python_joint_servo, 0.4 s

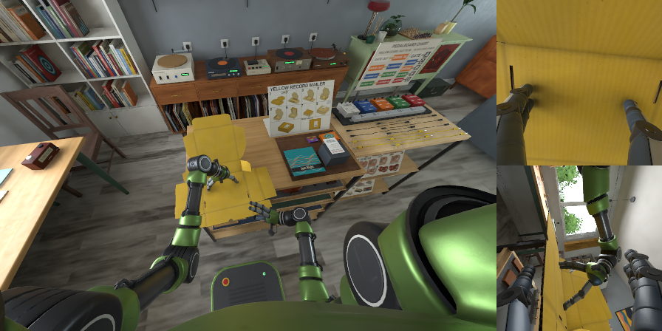R joints 16 -22 101 65 -83 -98, 372 -60 44, 30 92 24, -8 -23 97, 126, tips 0 -75 145, 12 74 147, -12 74 147. L joints -14 13 96 36 -91 112, 548 45 17, 9 2 -100, 7 -100 -1, 126, tips 0 75 145, 12 -74 147, -12 -74 146. Torso joints 638. Base. Head -10 54. Camera 103 -13 774, 58 -10 -81, -17 -99 0
right.servo_j([0.272, -0.379, 1.769, 1.131, -1.451, -1.716])
right.gripper.move(0.126)
right.move_thumb(0.000, -0.075, 0.145)
right.move_index(0.012, 0.074, 0.147)
right.move_middle(-0.012, 0.074, 0.147)
left.servo_j([-0.240, 0.225, 1.682, 0.624, -1.580, 1.960])
left.gripper.move(0.126)
left.move_thumb(0.000, 0.075, 0.145)
left.move_index(0.012, -0.074, 0.147)
left.move_middle(-0.012, -0.074, 0.146)
torso.move(0.638)
base.move(0.000, 0.000, 0.000)
head.move(-0.173, 0.941)

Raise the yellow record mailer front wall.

right.servo_j([0.233, -0.415, 2.013, 1.029, -1.500, -1.500])
left.servo_j([-0.242, 0.218, 1.662, 0.619, -1.559, 1.944])
left.gripper.move(0.117)
left.move_thumb(0.000, 0.072, 0.146)
left.move_middle(-0.012, -0.069, 0.149)
